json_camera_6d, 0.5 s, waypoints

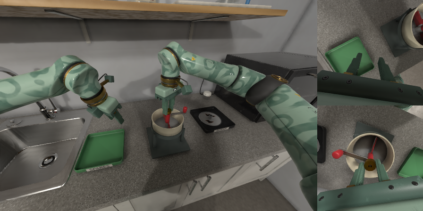R 41 19 457, 0 81 58, -70 42 -58, 29. L -171 53 425, 15 61 78, 89 27 -38, 43. Base. Head -15 35. Camera 480, 0 -81 -58
{"right": {"position": [0.041, 0.019, 0.457], "rotation": [0.717, 0.408, -0.565, -0.697, 0.416, -0.584], "gripper": 0.029}, "left": {"position": [-0.171, 0.053, 0.425], "rotation": [0.440, -0.744, 0.502, 0.886, 0.269, -0.379], "gripper": 0.043}, "base": [0.000, 0.000, 0.000], "head": [-0.254, 0.619]}

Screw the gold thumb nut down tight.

{"right": {"position": [0.041, 0.019, 0.458], "rotation": [0.891, 0.266, -0.367, -0.454, 0.517, -0.726], "gripper": 0.039}, "left": {"position": [-0.171, 0.053, 0.425], "rotation": [0.440, -0.744, 0.502, 0.886, 0.268, -0.379], "gripper": 0.043}, "base": [0.000, 0.000, 0.000], "head": [-0.255, 0.619]}
